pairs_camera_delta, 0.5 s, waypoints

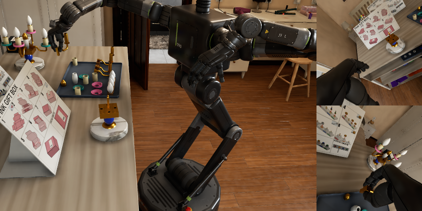R -495 -280 1492, -3 82 57, -88 -29 37, 7, tips 14 35 124, 24 57 126, 6 56 125, -10 43 56, -22 42 51. L 167 -88 1052, -6 85 52, 97 -7 22, 96, tips 15 12 123, 21 -106 124, 4 -106 125, -13 -107 122, -28 -104 102. Base. Camera 1652, 5 -85 -52

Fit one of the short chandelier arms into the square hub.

R: position x=-4 y=+8 z=-85 rotation rx=+1.3 ry=-19.4 rz=-11.9 grip=-7 thumb thumb_x=+5 thumb_y=+21 thumb_z=-8 index index_x=-3 index_y=-13 index_z=-5 middle middle_x=-1 middle_y=-9 middle_z=-4 ring ring_x=+0 ring_y=+0 ring_z=+0 little little_x=+1 little_y=-1 little_z=+1 | L: position x=+1 y=+0 z=+0 rotation rx=+0.1 ry=+0.0 rz=+0.0 | base forward=+0 left=+0 turn_left=+0.0
